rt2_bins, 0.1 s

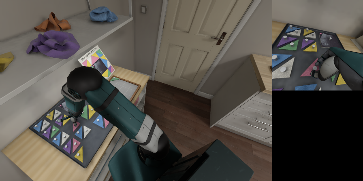R 514 305 35, -22 31 -92, 97 -2 -24, 10, tips 15 29 124, 15 65 126, 7 44 74. Base. Camera 4 129 769, 54 -37 -76, -56 -83 0

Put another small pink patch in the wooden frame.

0 128 128 127 128 128 128 246 128 128 128 128 128 128 128 128 128 128 128 128
